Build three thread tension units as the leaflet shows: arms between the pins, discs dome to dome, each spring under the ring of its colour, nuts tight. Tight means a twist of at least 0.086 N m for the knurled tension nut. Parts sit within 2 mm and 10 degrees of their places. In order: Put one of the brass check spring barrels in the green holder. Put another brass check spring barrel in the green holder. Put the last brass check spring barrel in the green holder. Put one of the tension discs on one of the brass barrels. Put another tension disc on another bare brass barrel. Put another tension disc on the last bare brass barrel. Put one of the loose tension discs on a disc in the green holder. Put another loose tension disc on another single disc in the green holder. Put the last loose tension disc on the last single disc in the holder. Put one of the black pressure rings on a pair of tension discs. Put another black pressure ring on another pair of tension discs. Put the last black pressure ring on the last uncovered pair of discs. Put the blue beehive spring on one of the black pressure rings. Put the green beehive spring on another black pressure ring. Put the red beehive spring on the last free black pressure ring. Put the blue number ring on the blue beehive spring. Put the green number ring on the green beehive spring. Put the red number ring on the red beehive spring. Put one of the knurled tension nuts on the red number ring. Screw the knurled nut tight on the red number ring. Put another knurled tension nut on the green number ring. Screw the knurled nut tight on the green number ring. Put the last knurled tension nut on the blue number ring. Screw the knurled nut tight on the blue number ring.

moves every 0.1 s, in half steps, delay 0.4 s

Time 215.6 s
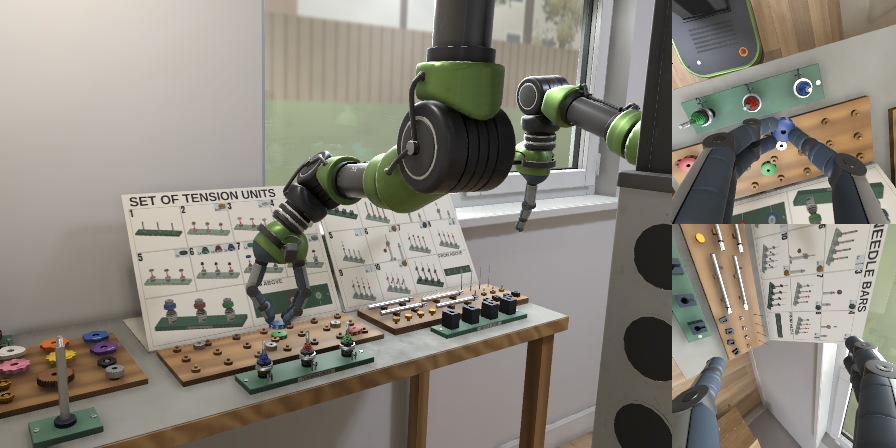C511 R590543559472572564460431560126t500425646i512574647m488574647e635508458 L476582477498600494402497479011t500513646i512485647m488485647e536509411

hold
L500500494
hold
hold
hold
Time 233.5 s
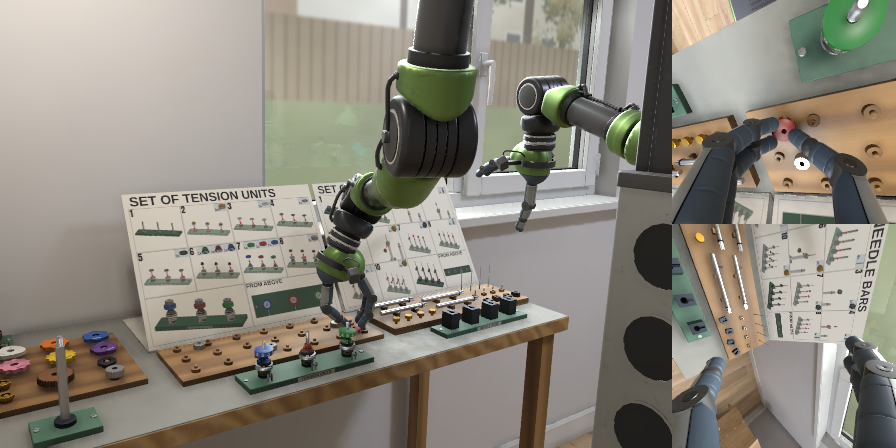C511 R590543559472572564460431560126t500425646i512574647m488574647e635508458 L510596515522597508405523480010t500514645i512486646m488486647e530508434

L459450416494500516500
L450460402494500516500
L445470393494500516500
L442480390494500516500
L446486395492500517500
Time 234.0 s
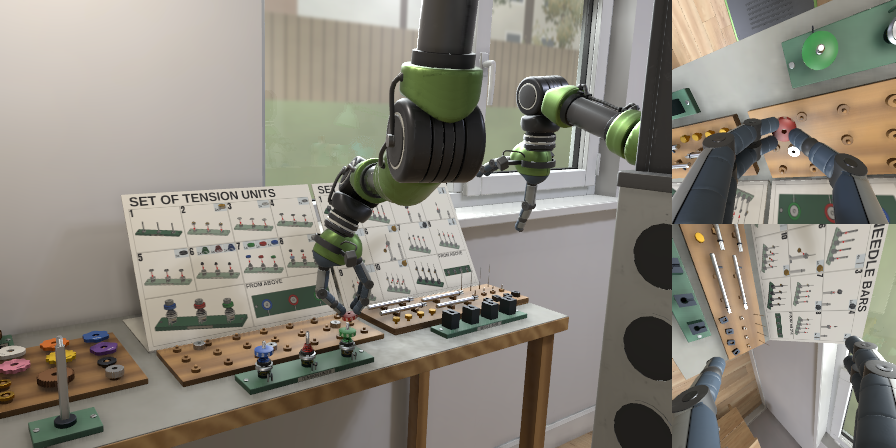C511 R590543559472572564460431560126t500425646i512574647m488574647e635508458 L506587508517598506404518479010t500514645i512486647m488486647e531509424

L454492409492500517500
L464498427494500514500
L475502449
L483504465498500507500
hold
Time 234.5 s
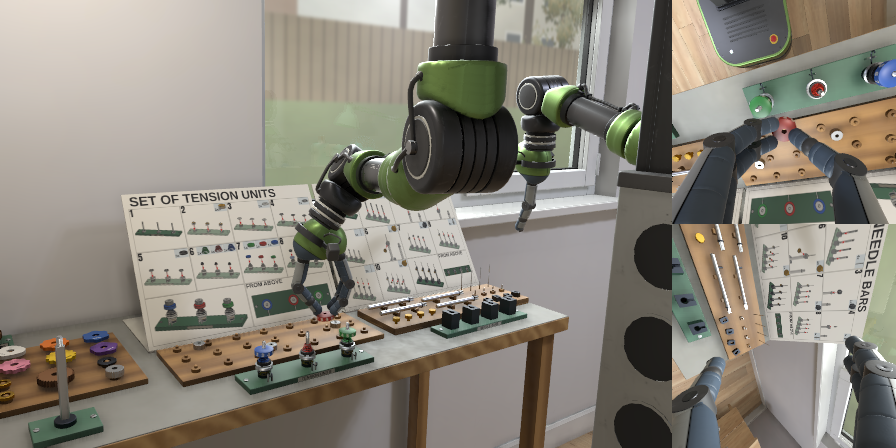C511 R590543559472572564460431560126t500425646i512574647m488574647e635508458 L495582488506600502402506479010t500514645i512486647m488486647e536509408

hold
hold
hold
hold
L501500498
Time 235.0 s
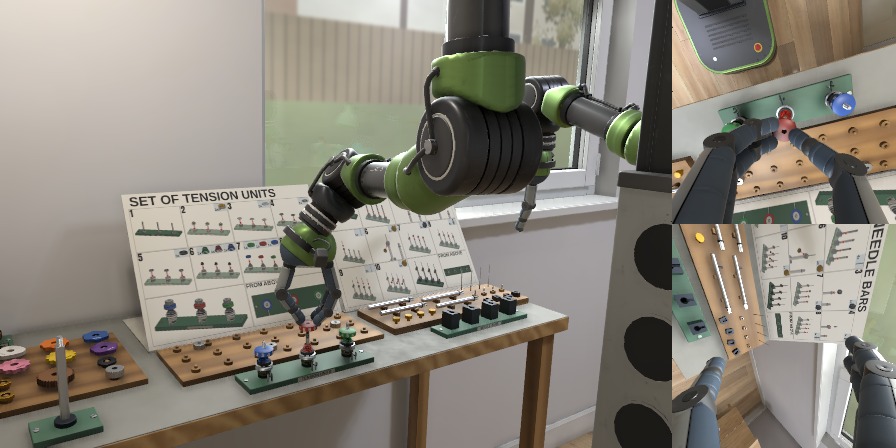C511 R590543559472572564460431560126t500425646i512574647m488574647e635508458 L490582479500600500402500479010t500514645i512486647m488486647e538509404

L501504498
L501508498
L501510498
L504512499497498505500
L504514501493498512500
L505514503493500512500
L502512501
L500508500496500495500
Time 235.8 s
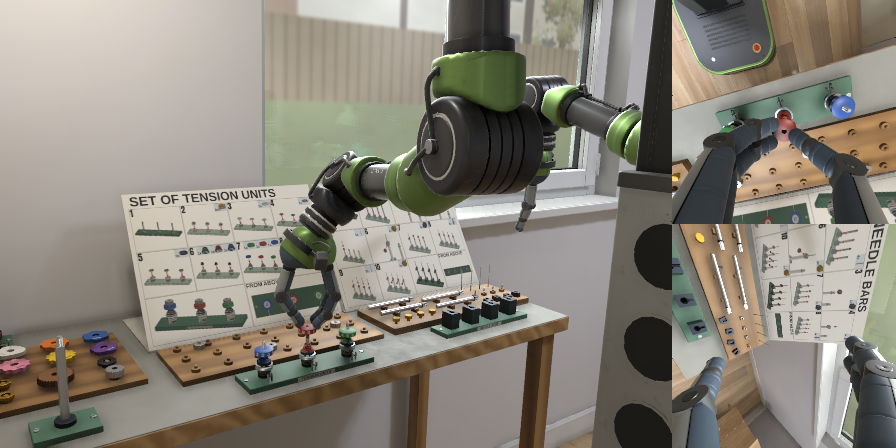C511 R590543559472572564460431560126t500425646i512574647m488574647e635508458 L490584479500600500402500479010t500514645i512486647m488486647e538509404

L496504501495500483500
L495502497504500478500
L496502495516500483500
L500502494520500498500
L505500494517500514500
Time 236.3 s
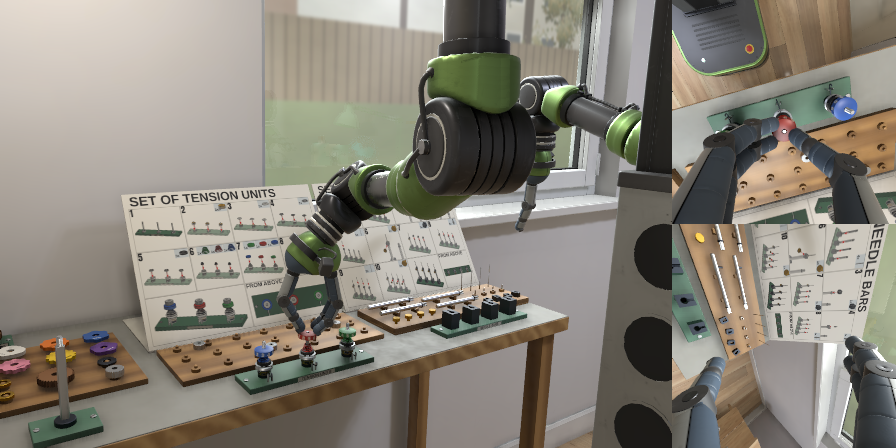C511 R590543559472572564460431560126t500425646i512574647m488574647e635508458 L491586479496600496402495478010t500514645i512486647m488486647e536509406

L506500498502500520500
L505500503489500518500
L503504503487500506500
L498508501494500493500
L498508499501500489500
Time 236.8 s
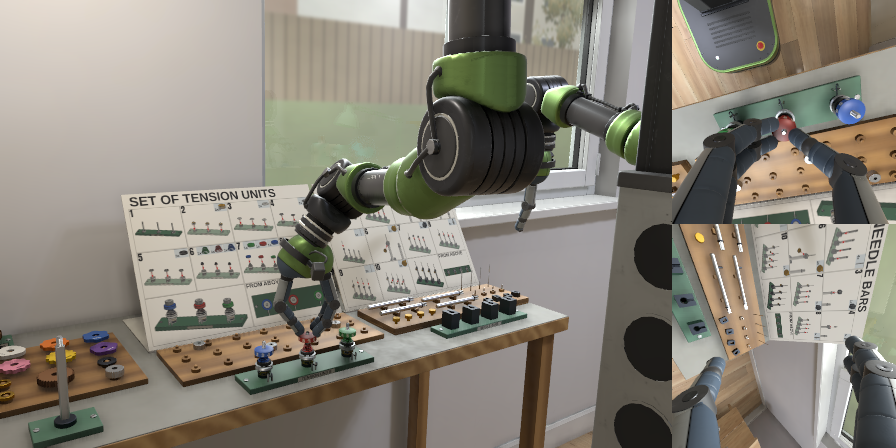C511 R590543559472572564460431560126t500425646i512574647m488574647e635508458 L490587479500600504402501478010t500514645i512486647m488486647e538509403

L498508499
L499506498
hold
hold
hold
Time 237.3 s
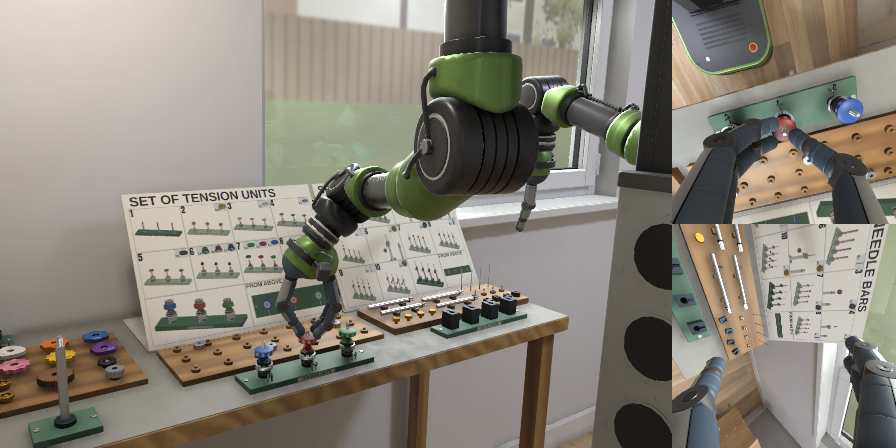C511 R590543559472572564460431560126t500425646i512574647m488574647e635508458 L491588479499600499402499478010t500514645i512486647m488486647e537509405

Lt500492496m500507497
Lt500497498i500502498m500503498
Lt500504499i500497499m500497499
Lt500507501i500494500m500494500
Lt500508501i500494501m500493501
Lt500505501m500495501
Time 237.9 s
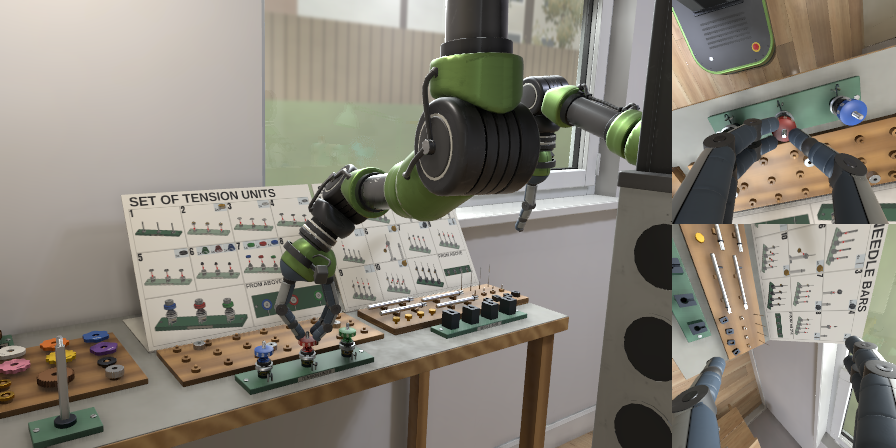C511 R590543559472572564460431560126t500425646i512574647m488574647e635508458 L491589479500600500402500478010t500514645i512486647m488486647e537509405

Li500498500m500498500
hold
L501496498
L501488498
L497480503500502500500
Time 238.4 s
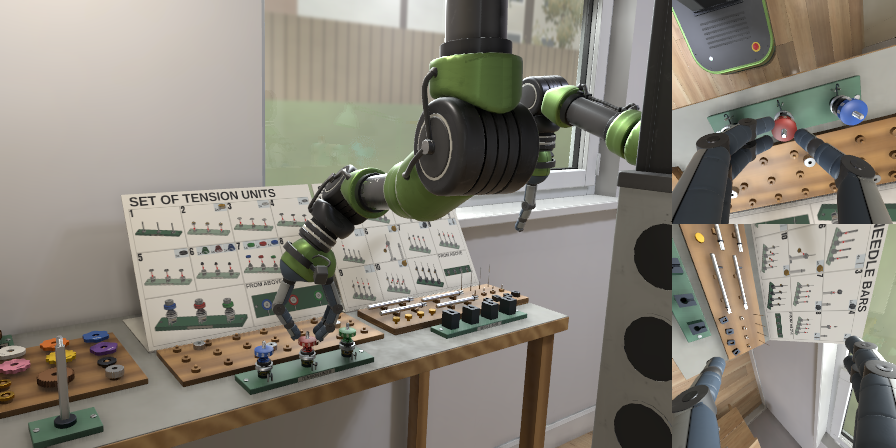C511 R590543559472572564460431560126t500425646i512574647m488574647e635508458 L490589479500600500402500478024t500521646i512480647m488480647e537509405

L487472512500510500500
L470474526500518500500
L450484544500524500500
L436502559500528500500
L428520567500530500500
L433536562500528500500
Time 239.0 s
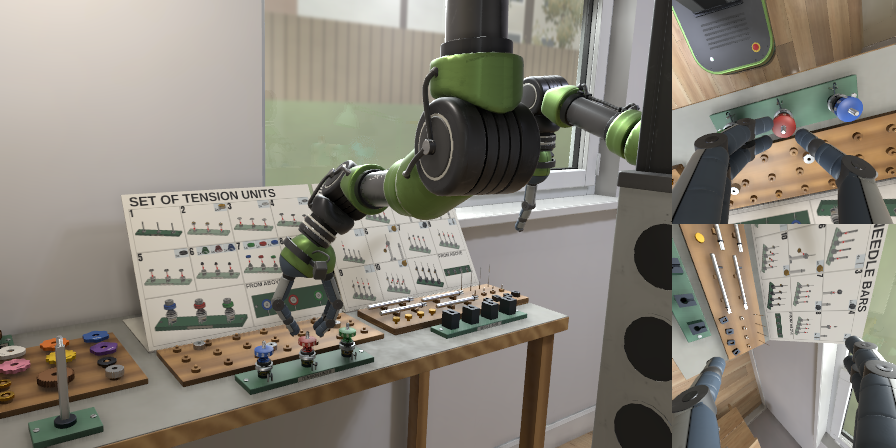C511 R590543559472572564460431560126t500425646i512574647m488574647e635508458 L489585481500600500402500483024t500521646i512480646m488480647e537509406

L447546547501524502500
L463546532502518501500
L482540516
L492528507
hold
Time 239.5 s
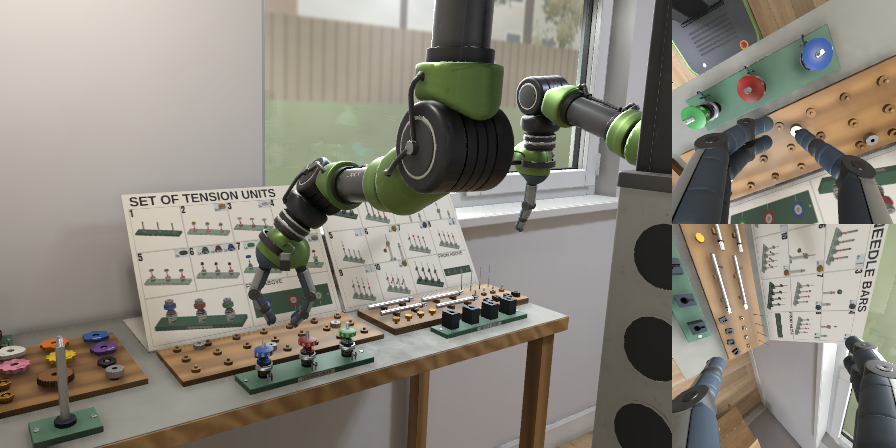C511 R590543559472572564460431560126t500425646i512574647m488574647e635508458 L477588492501600499400501500024t500521646i512480646m488480647e532510419

hold
hold
hold
L501502498t500498500i500501500m500501500
L501506498t500495498i500503499m500504499
